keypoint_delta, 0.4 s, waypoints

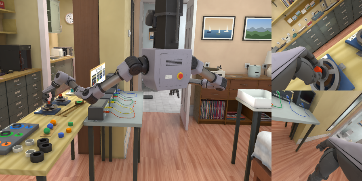R 368 503 2076, 0 100 0, -45 0 89, 96, tips 15 -12 123, 26 105 124, 5 106 125, -16 106 122, -40 102 103. L -643 472 1684, -3 100 1, 100 3 -4, 12, tips 15 -33 124, 22 -60 125, 5 -60 125, -12 -42 56, -28 -39 52. Base. Camera 555, 0 22 98, 100 -2 0

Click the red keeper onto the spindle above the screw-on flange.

R500500500 L503512499489499500513500499t505461479i498520491m500522488r500499499l500499500 B500500500
